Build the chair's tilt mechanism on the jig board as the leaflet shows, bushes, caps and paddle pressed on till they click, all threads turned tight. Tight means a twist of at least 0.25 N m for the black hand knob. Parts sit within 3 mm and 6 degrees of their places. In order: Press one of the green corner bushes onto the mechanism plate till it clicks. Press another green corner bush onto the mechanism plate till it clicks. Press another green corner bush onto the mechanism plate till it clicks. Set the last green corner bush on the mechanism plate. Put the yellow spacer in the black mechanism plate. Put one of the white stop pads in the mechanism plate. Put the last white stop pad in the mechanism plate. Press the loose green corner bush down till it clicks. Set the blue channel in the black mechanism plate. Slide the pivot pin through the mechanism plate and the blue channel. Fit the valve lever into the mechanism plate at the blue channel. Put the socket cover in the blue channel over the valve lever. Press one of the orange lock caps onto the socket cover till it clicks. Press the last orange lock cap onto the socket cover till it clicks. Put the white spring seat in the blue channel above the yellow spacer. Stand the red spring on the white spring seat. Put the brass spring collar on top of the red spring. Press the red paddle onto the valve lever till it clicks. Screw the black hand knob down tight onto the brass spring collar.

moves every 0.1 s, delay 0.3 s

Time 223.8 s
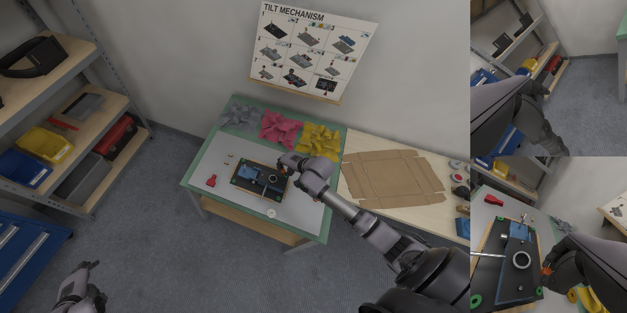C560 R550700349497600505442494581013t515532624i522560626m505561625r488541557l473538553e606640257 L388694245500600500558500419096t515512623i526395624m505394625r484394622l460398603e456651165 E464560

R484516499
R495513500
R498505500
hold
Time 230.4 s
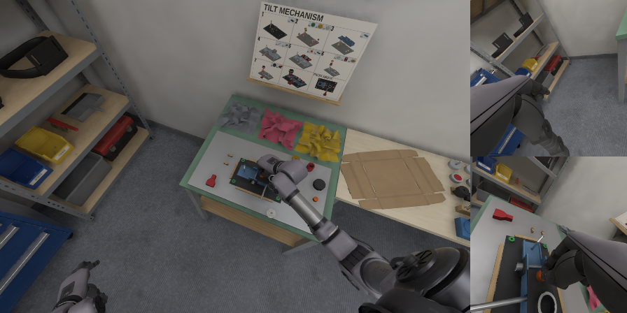C560 R530702347497600505442494581000t515540624i521550625m505547624r489540562l473538556e583651254 L388694245500600500558500419096t515512623i526395624m505394625r484394622l460398603e456652165 E464560

R501507499t500502499i500501500m500505501r500500501l500500501
R502498499t500491500i501513501m500516501r500500502l500500502
R511491496500502501500t500483500i502520501m500523501r500500503l500499503
R523487492501504501500i502519500m500520501
R537493486501506500500
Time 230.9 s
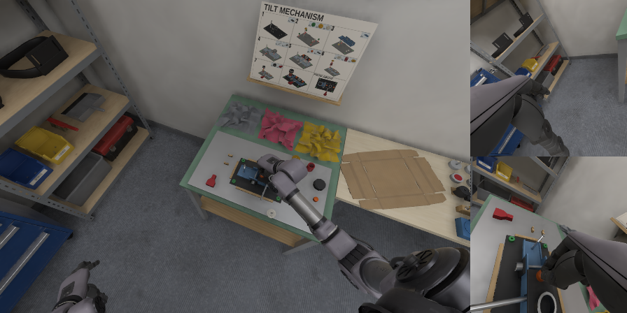C560 R530702347498600504442495581000t515540624i521550625m505548624r489540563l473538557e583651254 L388694245500600500558500419096t515512623i526395624m505394625r484394622l460398603e456652165 E464560

R545502482500507500500t500496500m500504500
R548507480500508500500
R550508480500508500500
R549508481500508500500
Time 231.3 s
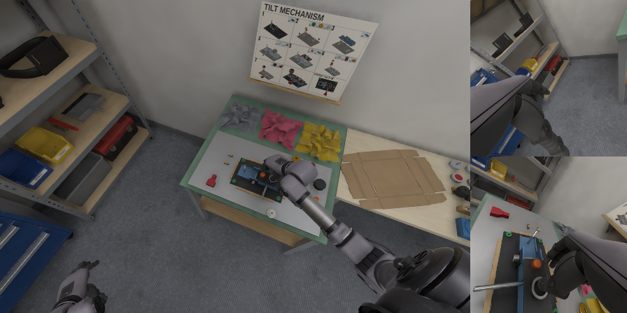C560 R540699344498600505446495584031t515524624i522570626m505571625r489540566l473537560e595647251 L388693245500600500558500419096t515512623i526395624m505394625r484394622l460398603e456651165 E464560

R549507481500508500500
R549508481500508500500
R548508481500508500500
R548509481500508500500
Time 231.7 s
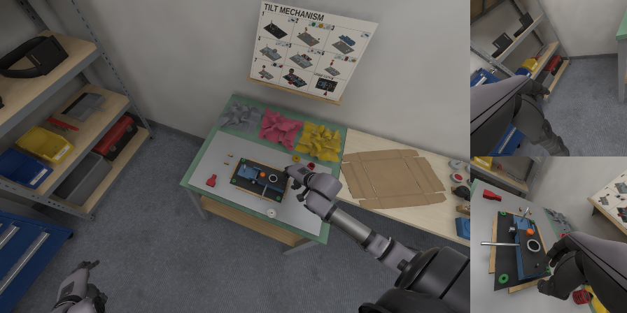C560 R561702335498600505457495590034t515522624i523571626m505572625r489540566l473537560e617635245 L388693245500600500558500419096t515512623i526395624m505394625r484394622l460398603e456651165 E464560

R545511482500508500500
R532515487500506500500
R521517491
R509511496500502501500
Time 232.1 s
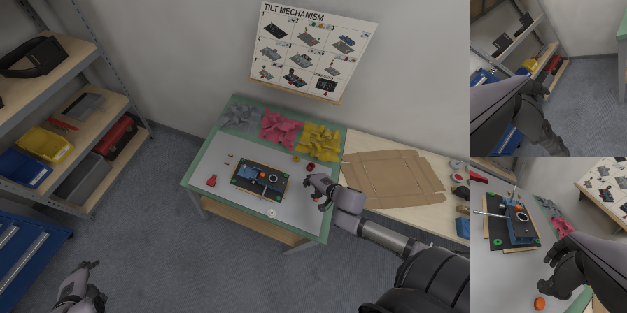C560 R583705327499600505468495594034t515522624i523571626m505572625r489540566l473537560e633618243 L388694245500600500558500419096t515512623i526395624m505394625r484394622l460398603e456651165 E464560

R503504499
hold
hold
hold
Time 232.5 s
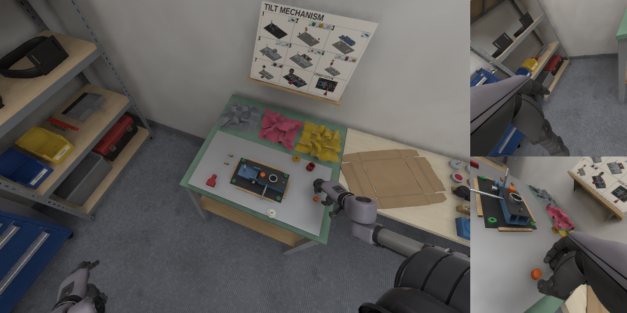C560 R593711322499600505473495596034t515522624i523571626m505572625r489540566l473537560e635616242 L388693245500600500558500419096t515512623i526395624m505394625r484394622l460398603e456651165 E464560

hold
hold
R496508500
R492516500
R492517500
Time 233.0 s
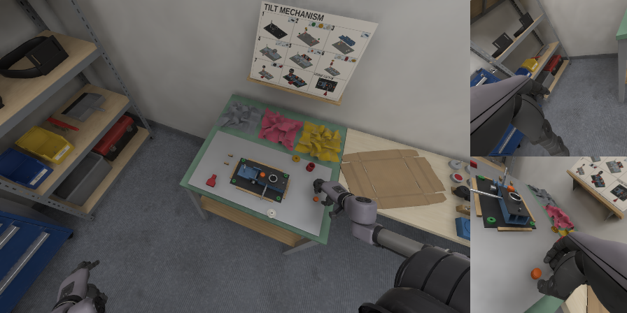C560 R593711322499600505474495596034t515522624i523571626m505572625r489540566l473537560e634616241 L388694245500600500558500419096t515512623i526395624m505394625r484394622l460398603e456651165 E464560

R496513500
R500507501
hold
hold
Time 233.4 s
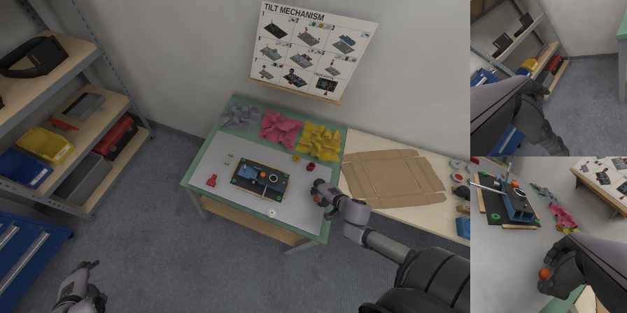C560 R590717323498600505474495596034t515522624i523571626m505572625r489540566l473537560e629623238 L388693245500600500558500419096t515512623i526395624m505394625r484394622l460398603e456651165 E464560

Rt500501500i500497499m500498500
Rt500504500i499494499m500495500
Rt500508500i499491500m500492500
Rt500510500i499491500m500490500
Rt500508500i500496500m500495500
Rt500503500i500497500m500496500
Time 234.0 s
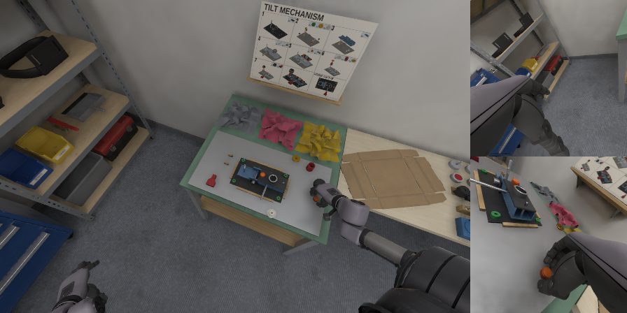C560 R590718323499600505474495596030t515523624i522568625m505570625r489540566l473537560e627625238 L388694245500600500558500419096t515512623i526395624m505394625r484394622l460398603e456651165 E464560

Rt500501499m500499499
Rt500506498i500495499m500496498r500500498l500501498
Rt501512496i499494498m500494497r500500497l500500497
hold
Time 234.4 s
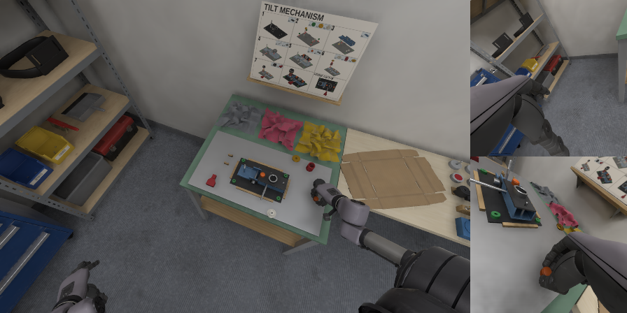C560 R590718323499600505474495596016t515531624i522562625m505563626r489540566l473537560e627625238 L388694245500600500558500419096t515512623i526395624m505394625r484394622l460398603e456651165 E464560

R498499500t501513497i499494498m500493498r500500497l500500498
R490490503t501512497r500500497l500500498
R480481508l500500498
R469477513m500493497r500500497l500500498
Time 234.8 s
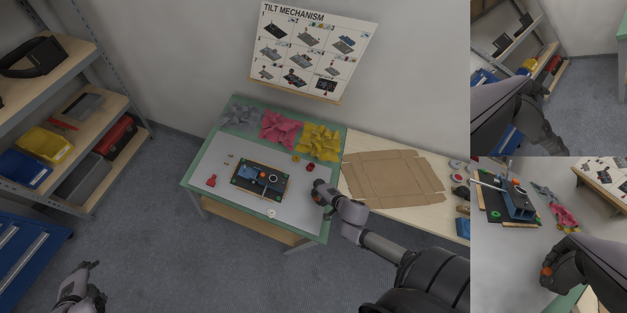C560 R590718323499600505474495596013t515532623i522560625m505562625r489540563l473537557e627625238 L388694245500600500558500419096t515512623i526395624m505394625r484394622l460398603e456651165 E464560

R459477516
R456478517r500501497l500501498
R455478518
R456480517
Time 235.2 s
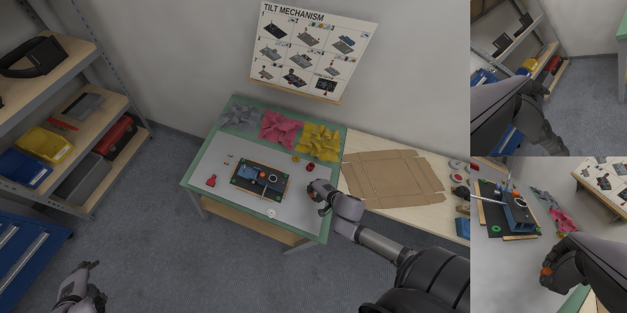C560 R582711326498600505474494596013t515532624i522560625m505561625r489540560l473537555e626626239 L388694245500600500558500419096t515512623i526395624m505394625r484394622l460398603e456651165 E464560

R458483516r500501499l500501498
R468494512
R479504508
R490506504
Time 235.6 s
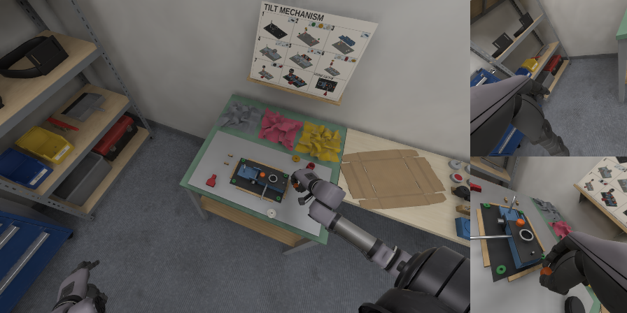C560 R563702333499600505474495596013t515532624i522560625m505561625r488541557l473538553e614637241 L388694245500600500558500419096t515512623i526395624m505394625r484394622l460398603e456651165 E464560

Rr500501499l500501499
hold
hold
hold
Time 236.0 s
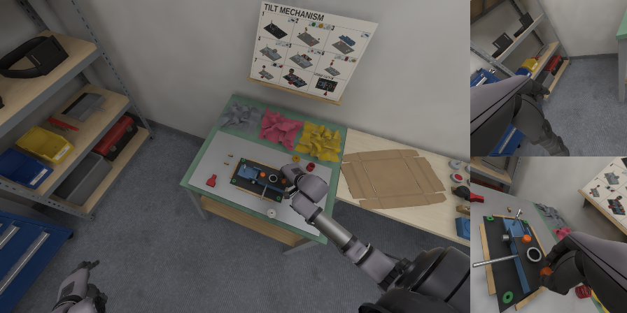C560 R553701337499600505474495596013t515532624i522560625m505561625r488542556l472539551e602644242 L388694245500600500558500419096t515512623i526395624m505394625r484394622l460398603e456651165 E464560

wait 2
R500501499
R500503499
R500503499
R500502500
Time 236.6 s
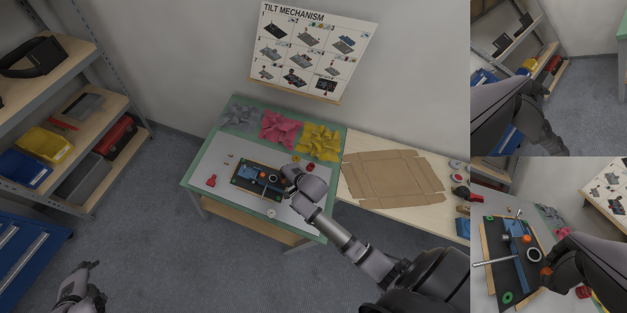C560 R553701337499600505474495596013t515532624i522560625m505561625r488543556l472540551e602644242 L388694245500600500558500419096t515512623i526395624m505394625r484394622l460398603e456651165 E464560

R500503500
R500505500
hold
hold
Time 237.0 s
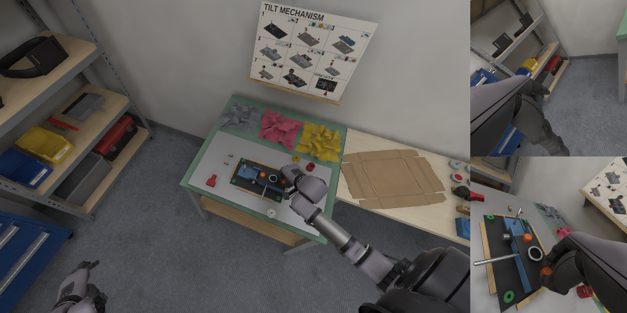C560 R553703337498600505474495596013t515532624i522560625m505561625r488543556l472540551e602645242 L388694245500600500558500419096t515512623i526395624m505394625r484394622l460398603e456651165 E464560

hold
R500502500
R500504500
R500504500
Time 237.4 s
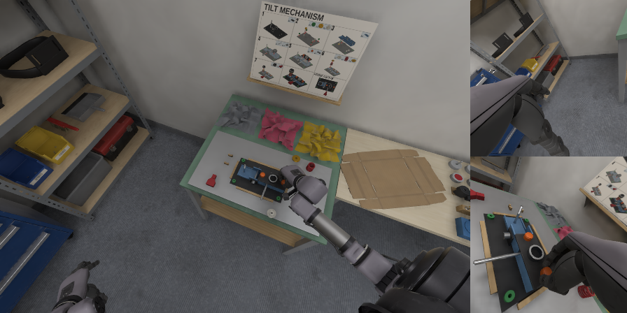C560 R553704337499600505474495596013t515532624i522560625m505561625r488543556l472540551e601645241 L388694245500600500558500419096t515512623i526395624m505394625r484394622l460398603e456651165 E464560

hold
hold
hold
Rt500506498i500497499m500497499
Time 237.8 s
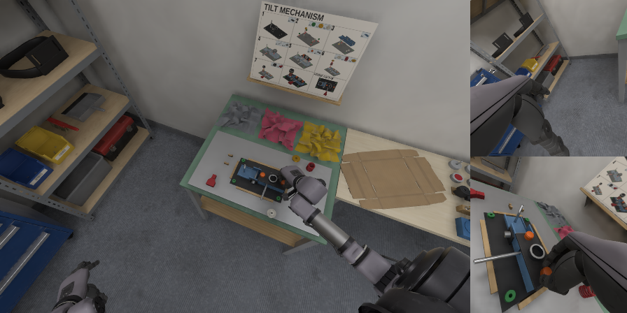C560 R553705337498600505474495596013t515532624i522560625m505561625r488543556l472540551e600645241 L388694245500600500558500419096t515512623i526395624m505394625r484394622l460398603e456651165 E464560

Rt500501500i500499500m500499500
Rt500499500i500501500m500501500
Ri500501500
Rt500499500i500501500m500501500
Ri500502500m500501500
Rt500495500i500505500m500506500
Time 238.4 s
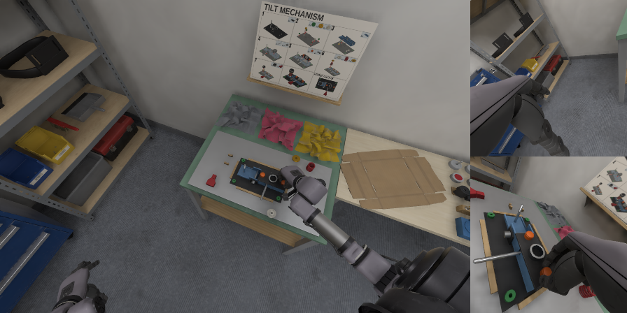C560 R553705337499600505474495596015t515530624i522560625m505562626r488543556l472540551e600645241 L388694245500600500558500419096t515512623i526395624m505394625r484394622l460398603e456651165 E464560

Rt500494500i501508500m500507500r500498505l500499504
Rt500495500m500505500r500499505l501498506
Rt500498500r500499505l501498506
Rr500499505l500499505
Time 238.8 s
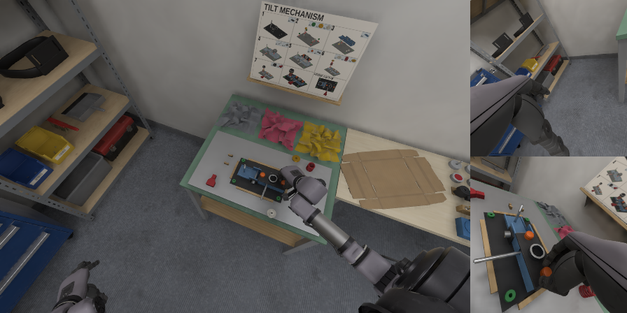C560 R553705337499600505474495596018t515529624i522562625m505563626r488543556l472540551e600645241 L388694245500600500558500419096t515512623i526395624m505394625r484394622l460398603e456651165 E464560

Rr500499505
R500496500r500499504l500500502
R500488500
R500487500
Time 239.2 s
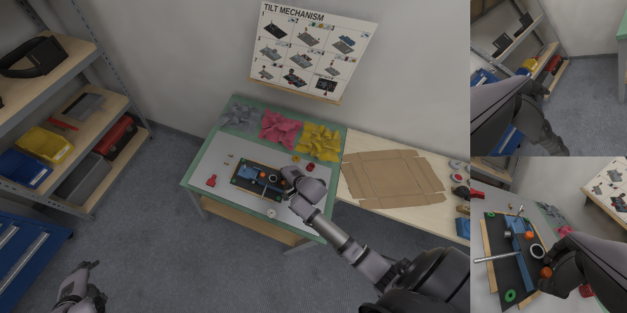C560 R553705337499600505474495596030t515524624i522569625m505569626r488541562l473538557e600645241 L388694245500600500558500419096t515512623i526395624m505394625r484394622l460398603e456651165 E464560

hold
hold
hold
Rt500503500i500497500m500496500
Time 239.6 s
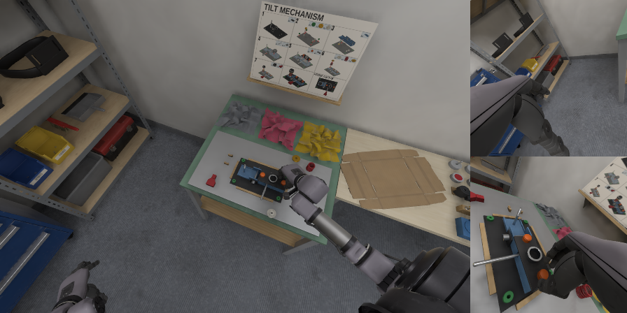C560 R553701337499600505474495596030t515524624i522569625m505569626r489540565l473538559e602644242 L388694245500600500558500419096t515512623i526395624m505394625r484394622l460398603e456651165 E464560

Rt500505500i500495500m500495500
Rm500494500
Rt500504500i500495500m500494500
Rt500504500i500495500m500494500
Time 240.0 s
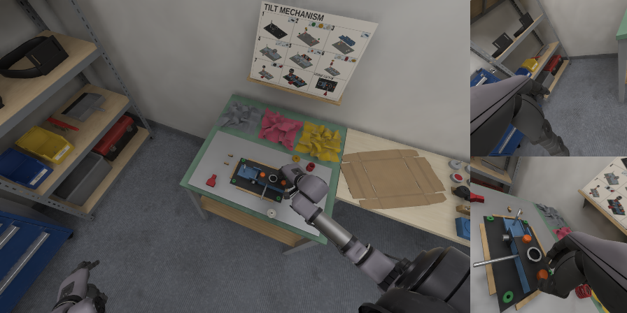C560 R553701337499600505474495596027t515526624i522568625m505567626r489540566l473538559e602644242 L388694245500600500558500419096t515512623i526395624m505394625r484394622l460398603e456651165 E464560

Ri500495500m500494500
Rt500504500i499495500m500494500
Rt500504500i499495500m500494500
Rt500504500i499495500m500494500
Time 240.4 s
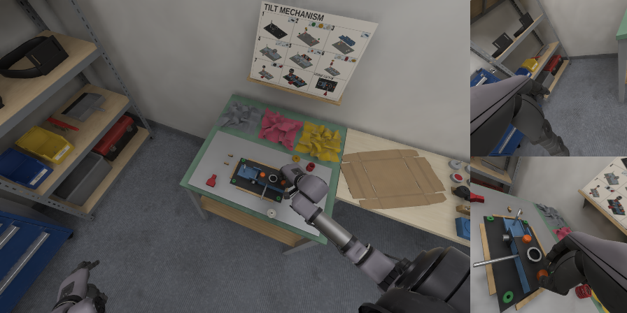C560 R553701337499600505474495596015t515531624i522562625m505560626r489540566l473538559e602644242 L388694245500600500558500419096t515512623i526395624m505394625r484394622l460398603e456651165 E464560

Rt500504500i499494500m500495500
Rt500504500i499494499
Rt500504500
Rt500504500i500498500
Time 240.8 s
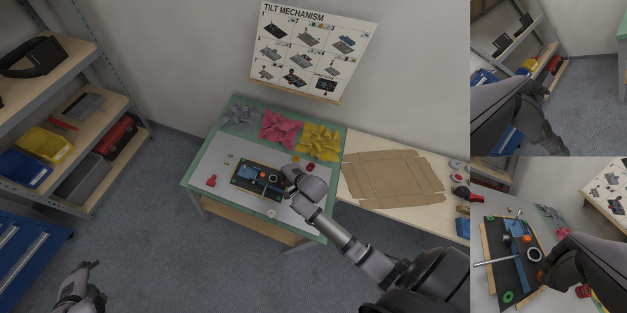C560 R553701337499600505474495596004t515535624i521556626m505553626r489540566l473538559e602644242 L388694245500600500558500419096t515512623i526395624m505394625r484394622l460398603e456651165 E464560

R501502500t500505500
R501504501t500506498i500498499m500497498
R501507500t503525489i499486494m500488493r500500498l500500499
R501510499t506539477i498478489m500479488r500500497l500500497
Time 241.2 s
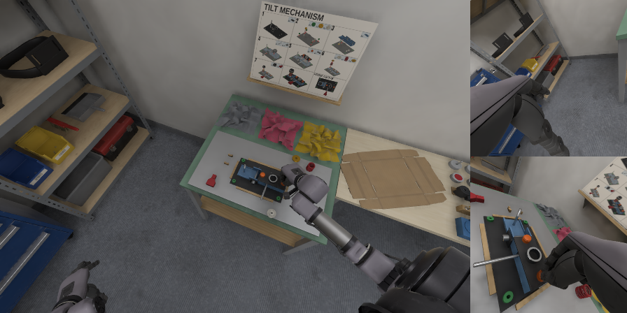C560 R553701337499600505474495596000t515539624i521552626m505551626r489540566l473538559e602644242 L388694245500600500558500419096t515512623i526395624m505394625r484394622l460398603e456651165 E464560

R501515499t505534482i499482492m500483491
R501516499499500499500t504528486i499485493m500489494r500500497
R501516499t503523490i499488495m500493496l500501498
Rt503518492i499491496m500496497r500501498
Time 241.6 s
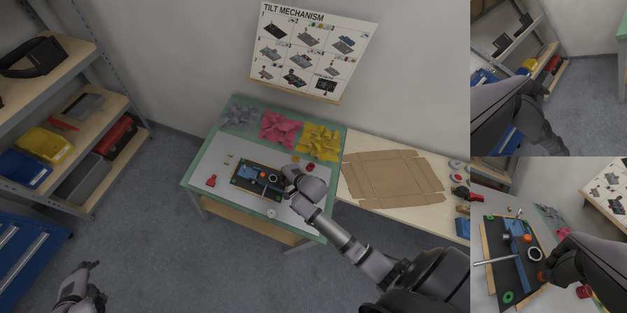C560 R553702337498600506473494596000t514542624i521550625m505545623r489540564l473538558e602645242 L388694245500600500558500419096t515512623i526395624m505394625r484394622l460398603e456651165 E464560

Rt502513496i500495498m500498499r500501500
Rt501507498i500498499m500500499r500500501l500500501
R501511498m500499500
R501502499r500499502l500499502
R500493500
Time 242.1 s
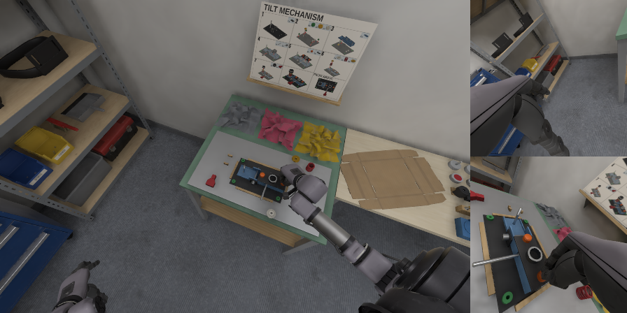C560 R552702337499600505473495596000t514540624i521549625m505545624r488541561l473539555e601645242 L388694245500600500558500419096t515512623i526395624m505394625r484394622l460398603e456651165 E464560

R500485500m500500499
R500485500t501508498m500501499
R500492500t501509497i500495498m500500498
Rt501510496m500498498
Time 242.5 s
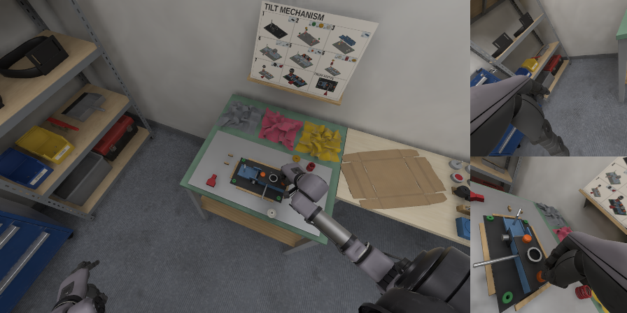C560 R553701337499600504473496596000t515541624i521550625m505546625r489540563l473538557e602644243 L388693245500600500558500419096t515512623i526395624m505394625r484394622l460398603e456651165 E464560

Rt501511496i499493498m500497498r500500499
Rt501512495i499493497
Rt501510496i500496498
Rt500497501i501511502m500492492
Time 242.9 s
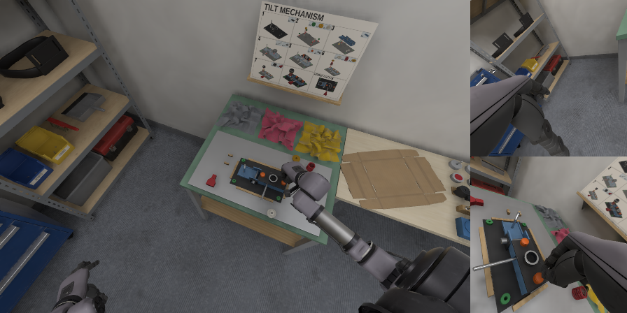C560 R553697337499600505473495596000t515542624i521551625m505548624r489540563l473538557e604643243 L388693245500600500558500419096t515512623i526395624m505394625r484394622l460398603e456651165 E464560

Rt500475504i503530504m500488474r500500501
Rt499459503i504543502m500493459r500500503l500500501
Rt497455499i504542497m500500462r500500504l500500502
Rt501469496l500500503
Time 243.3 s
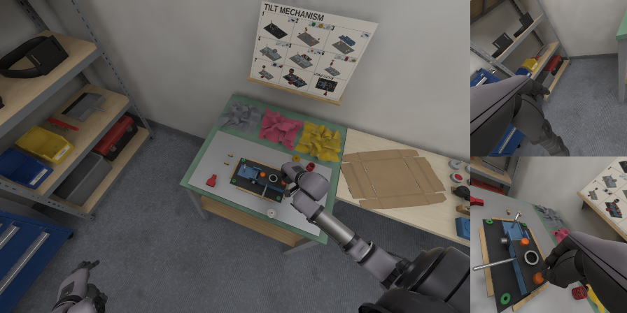C560 R553697337499600505473495596000t515542624i521553626m505547623r489540562l473538557e604643243 L388694245500600500558500419096t515512623i526395624m505394625r484394622l460398603e456651165 E464560

Rt501481496l500500502
Rm500502497
Rm500502497
Rt500503501i500499500
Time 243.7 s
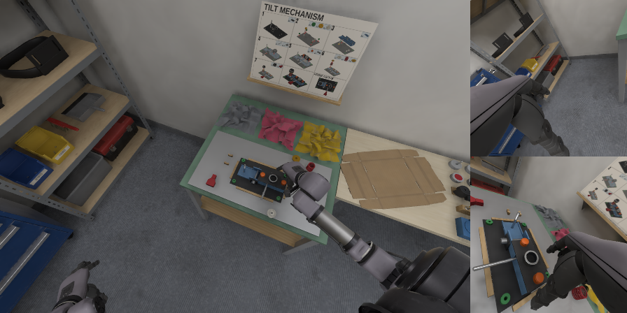C560 R553697337499600505473495596062t515495625i526602626m505541578r489540566l473538559e604643243 L388694245500600500558500419096t515512623i526395624m505394625r484394622l460398603e456651165 E464560

R498502495500496500500t500507501i500496500
R495504487499491500500t500510501i499494500
R492507479499488500500t500511500i500494499
R490510476499486500500t500511497i500494499
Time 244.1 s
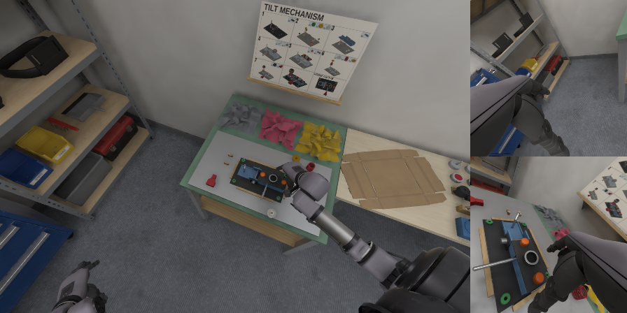C560 R553697337499600505473495596067t515490624i525601626m505543575r489540566l473538560e604643243 L388694245500600500558500419096t515512623i526395624m505394625r484394622l460398603e456651165 E464560

R489512474498483500500t500511491i499493497
R489513472498482499500t500511487i499492493
R489515472499482499500t500510487i499490489
R488516472499483500500t500510491i500491486
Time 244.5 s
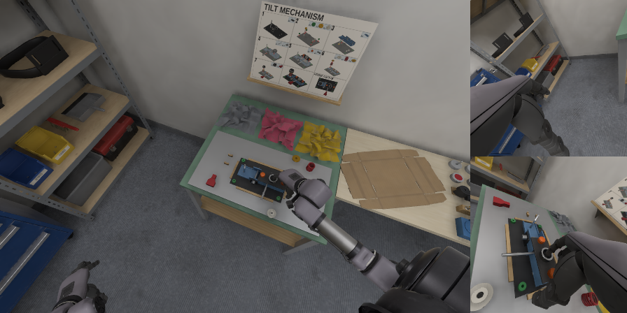C560 R549701328499600503455497589048t515504623i525592626m505543575r489540566l473538560e604643238 L388694245500600500558500419096t515512623i526395624m505394625r484394622l460398603e456651165 E464560

R490516475499484500500t500504496i499491490
R492516479498487499500t500503499i500496495
R494516484499490499500t500502500i500496499
R495515489499493500500t500504500i500498500
